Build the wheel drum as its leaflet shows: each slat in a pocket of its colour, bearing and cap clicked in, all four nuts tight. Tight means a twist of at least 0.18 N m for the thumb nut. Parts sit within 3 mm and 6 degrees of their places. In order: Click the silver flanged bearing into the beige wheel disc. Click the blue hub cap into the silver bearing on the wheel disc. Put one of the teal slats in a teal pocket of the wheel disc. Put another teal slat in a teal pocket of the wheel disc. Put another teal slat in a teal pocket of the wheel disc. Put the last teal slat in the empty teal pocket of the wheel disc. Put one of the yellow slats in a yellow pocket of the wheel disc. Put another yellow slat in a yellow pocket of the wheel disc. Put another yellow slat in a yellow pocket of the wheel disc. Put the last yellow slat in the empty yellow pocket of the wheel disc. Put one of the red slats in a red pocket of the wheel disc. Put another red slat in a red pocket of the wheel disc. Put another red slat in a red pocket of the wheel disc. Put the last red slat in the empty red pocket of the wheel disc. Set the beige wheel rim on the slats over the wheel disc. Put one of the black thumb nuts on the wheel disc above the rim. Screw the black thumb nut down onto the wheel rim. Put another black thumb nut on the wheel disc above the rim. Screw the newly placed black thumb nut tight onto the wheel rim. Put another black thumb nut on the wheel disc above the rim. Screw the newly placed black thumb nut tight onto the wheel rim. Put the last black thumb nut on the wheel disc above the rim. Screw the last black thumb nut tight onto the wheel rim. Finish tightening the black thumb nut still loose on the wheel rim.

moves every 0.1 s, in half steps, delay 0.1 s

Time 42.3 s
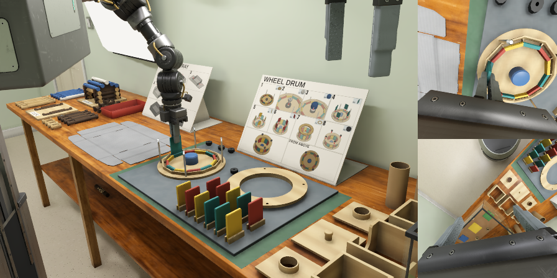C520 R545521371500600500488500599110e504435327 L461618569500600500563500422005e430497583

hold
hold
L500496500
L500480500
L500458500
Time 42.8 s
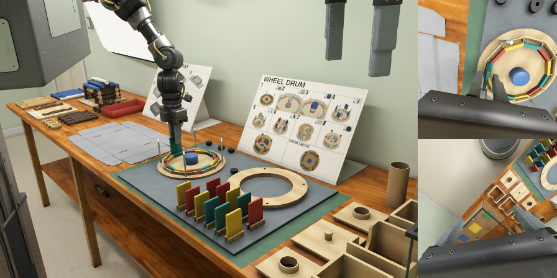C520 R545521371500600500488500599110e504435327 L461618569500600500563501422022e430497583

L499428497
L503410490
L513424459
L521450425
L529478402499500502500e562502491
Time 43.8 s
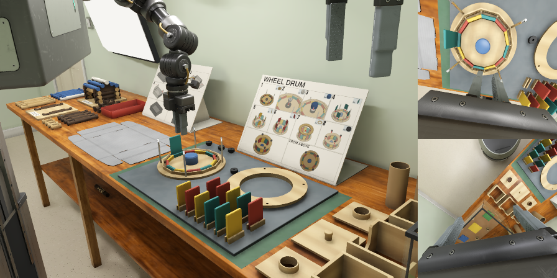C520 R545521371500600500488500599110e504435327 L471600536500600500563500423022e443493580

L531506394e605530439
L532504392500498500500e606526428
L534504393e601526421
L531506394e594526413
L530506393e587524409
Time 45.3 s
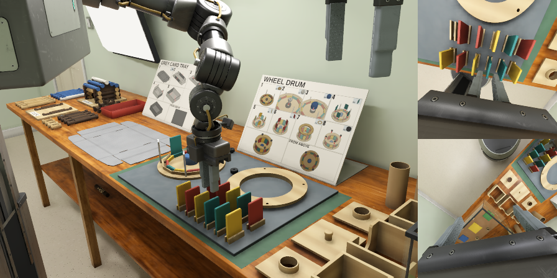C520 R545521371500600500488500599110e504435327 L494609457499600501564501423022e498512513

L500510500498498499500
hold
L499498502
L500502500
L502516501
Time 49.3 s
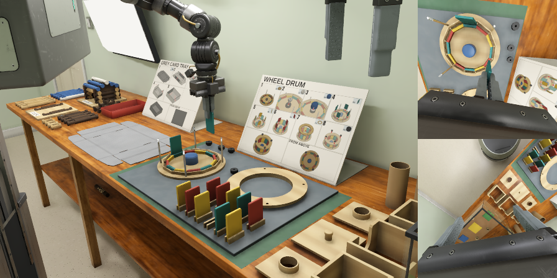C520 R545521371500600500488500599110e504435327 L493593560500600500583500556005e447490579

L500498530500488500500
hold
hold
L499500497502500501500
L500500500
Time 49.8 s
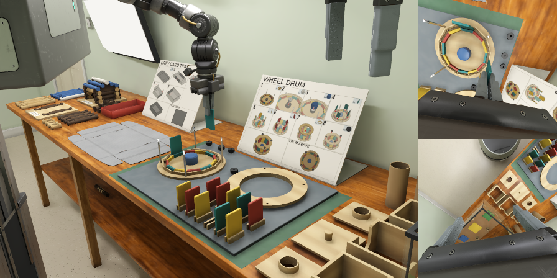C520 R545521371500600500488500599110e504435327 L493593566500600500578500563005e444490581

L500500500500500500500
L500504500
L499520502
L498542503
L498568503
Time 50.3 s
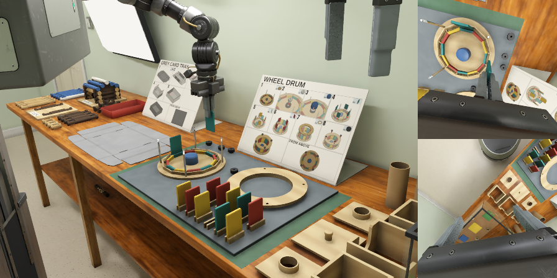C520 R545521371500600500488500599110e504435327 L493596566500600500578500563005e445490580

L499582502
L498576499
L497558498
L497538498
L499526497
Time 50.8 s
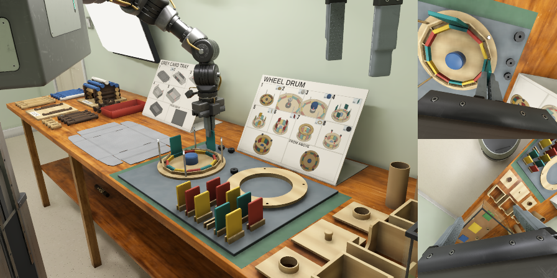C520 R545521371500600500488500599110e504435327 L492614566500600500578500563005e449500576

L501520498
L500518500
hold
hold
L498502499
hold
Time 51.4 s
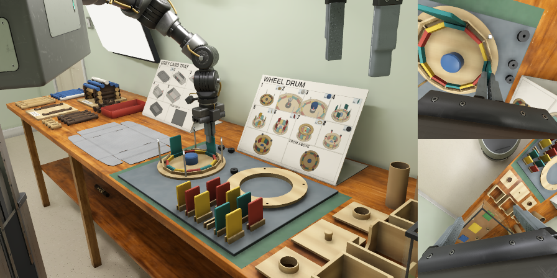C520 R545521371500600500488500599110e504435327 L492618566500600500578500563005e450504575

L498502499500500500517
hold
hold
L500502500
L500496500
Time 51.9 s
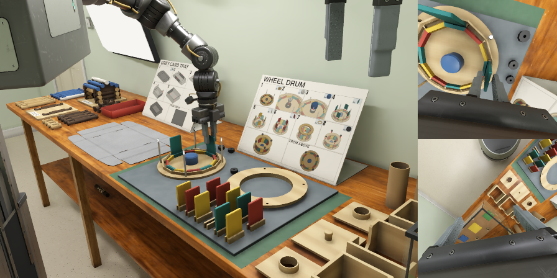C520 R545521371500600500488500599110e504435327 L492619566500600500578500563022e450504575

L500478500e502482505
L500456500
L502426497
L501410489499504502500
L510424457499518502500
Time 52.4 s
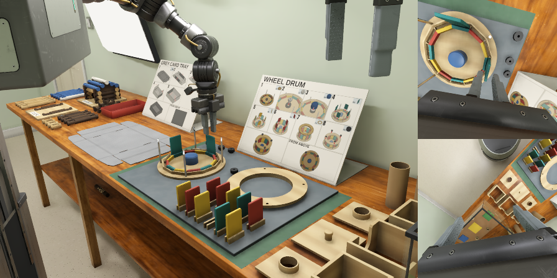C520 R545521371500600500488500599110e504435327 L492607565501600500578500563022e448498577

L517454420500534500500
L523482396500544500500
L525498388499546502500e567506466
L525506388499548502500e573510458
L524506390500548500500e575512452
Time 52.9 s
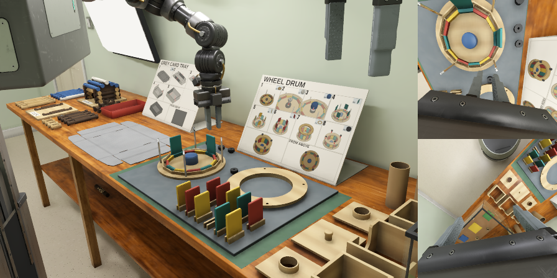C520 R545521371500600500488500599110e504435327 L497599543500600500594500533022e455494575

L523506389500546500500e577516444
L523506389500546500500e575518439
L524506390500546500500e574516433
L524506390500546500500e572514428
L524506390500548500500e570516420
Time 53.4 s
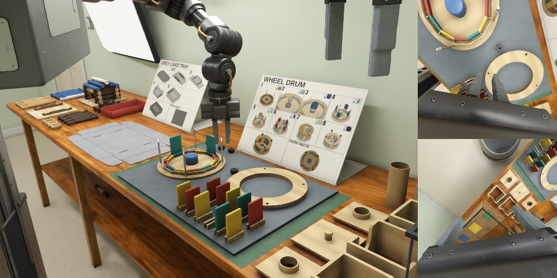C520 R545521371500600500488500599110e504435327 L503601514500600500600500491022e475498560

L524506390500548500500e565514415
L523506389500546500500e561512410
L523506389500546500500e557508406
L523506389498546499500e551506405
L524506390498546499500
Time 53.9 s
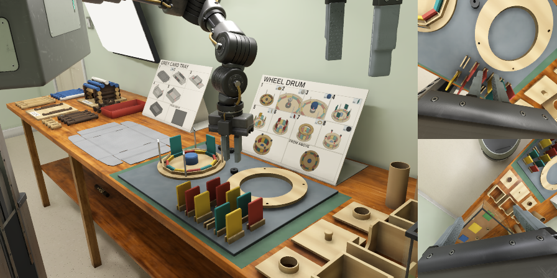C520 R545521371500600500488500599110e504435327 L510603484500600500586500449022e492502536

L523514396500544500500
L521522404500542500500
L513534436500528500500
L506538469500512500500
L501528494
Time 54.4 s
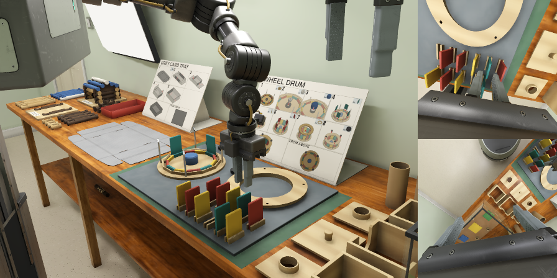C520 R545521371500600500488500599110e504435327 L514609461499600501565501424022e501505512

hold
L499500502498500499500
hold
L500502500
L500518500
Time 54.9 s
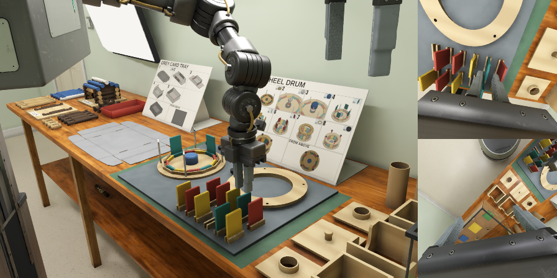C520 R545521371500600500488500599110e504435327 L515611461500600500564500424022e500508510

L499534502500502500500
L499540502
L499538502
L500526500
L500512500
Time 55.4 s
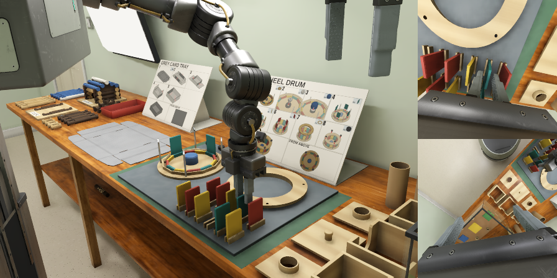C520 R545521371500600500488500599110e504435327 L514619461500600500564500423022e499513508

hold
hold
L500500500500500500478
hold
hold
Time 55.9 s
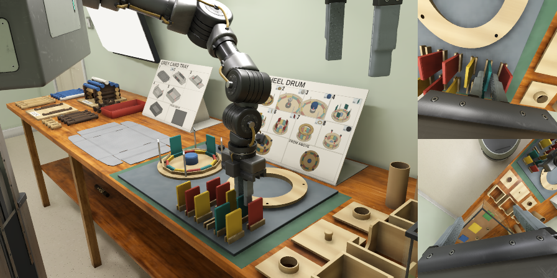C520 R545521371500600500488500599110e504435327 L515620461500600500564500423010e498514508

hold
L500496500
L500482500
L500464500
L499438502e514456512
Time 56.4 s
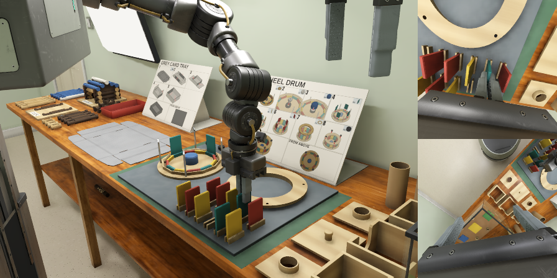C520 R545521371500600500488500599110e504435327 L515618461500600500564500423005e499513508

L499418502e516442516
L500406500e515434518
L498410499
L500428500
L500452500
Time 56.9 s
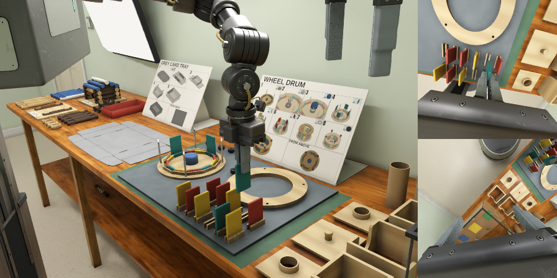C520 R545521371500600500488500599110e504435327 L514596461500600500564500423005e502499513

L500476500
hold
hold
hold
B496500500
B485500500
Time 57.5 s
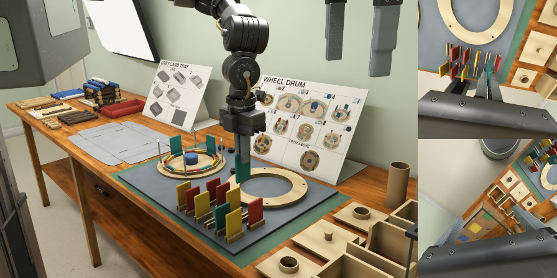C520 R545521371500600500488500599110e504435327 L515592461500600500564500423005e503495514

B475500500
B474500500
B484500500
hold
hold
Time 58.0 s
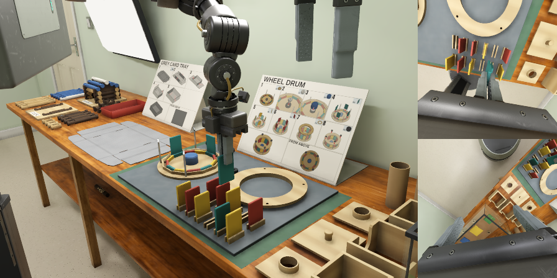C520 R533520369501600500488500599110e494435326 L503591460500600500564500423005e493495513

hold
hold
hold
hold
hold
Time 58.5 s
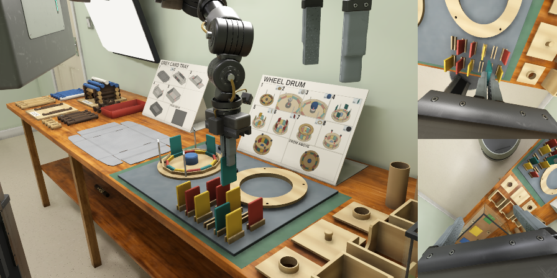C520 R536521370499600500488500599110e494435326 L506592460499600500564500423005e493495513

hold
hold
hold
L489498517500490500500
L473498536501480498500
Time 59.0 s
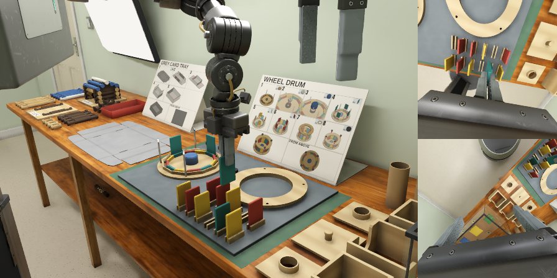C520 R536521370500600500488500599110e494435326 L505592460499600500564500423005e493495513

L457500561500466500500
L448502581500454500500
L444502593500446500500
L444502593500446500500
L441502593499446502500e446500593
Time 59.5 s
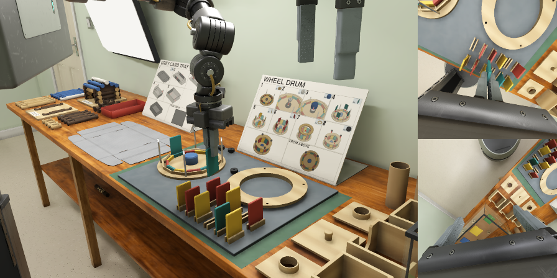C520 R535521370500600500488500599110e494435326 L494592477500600500586500448005e486497531

L440500592499446502500
L440500592500446500500
L439502594502446501500
L440502595502444501500
L443502594500444500500
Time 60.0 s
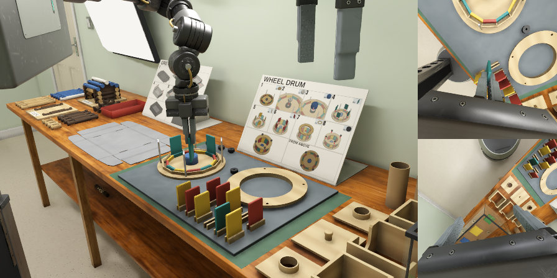C520 R535521370500600500488500599110e494435326 L479593501500600500600500496005e469497555

L442502592500446500500e403488576
L441502593500446500500e398482569
L441500591500448500500
L445500586500450500500
L457502570502460501500
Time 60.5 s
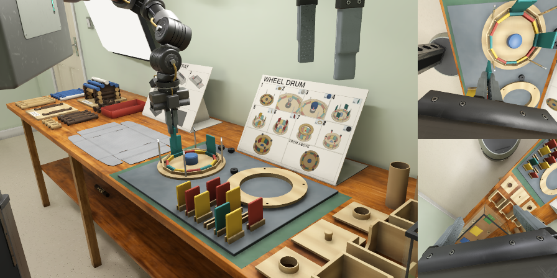C520 R535521370500600500488500599110e494435326 L464593526500600500590500544005e442494575

L469502547502472501500
L485500524500486500500
hold
hold
hold
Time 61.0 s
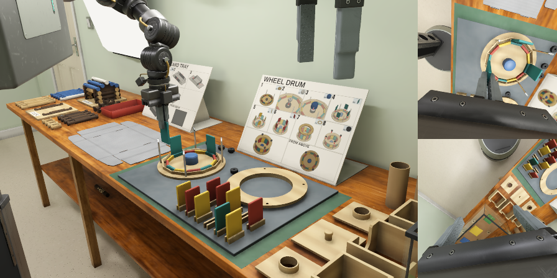C520 R535521370500600500488500599110e494435326 L457593537500600500577500563005e428492581

L500520500
L498544499
L498570499
L500582500500500500500
L502576501e523536483
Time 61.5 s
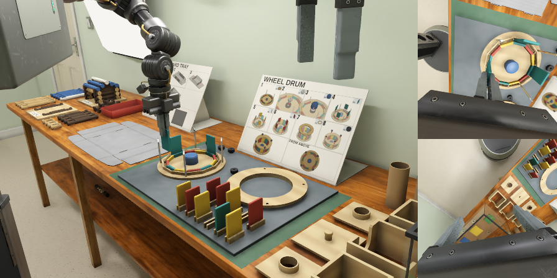C520 R535521370500600500488500599110e494435326 L457602537500600500578500563005e430496580

L502558501e517528486
L502538501
L500526500
L500520500
L500518500
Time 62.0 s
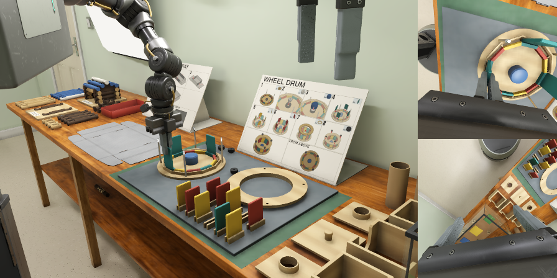C520 R535521370500600500488500599110e494435326 L457616537500600500578500563005e434504577

hold
hold
L500502500500500500517
hold
hold
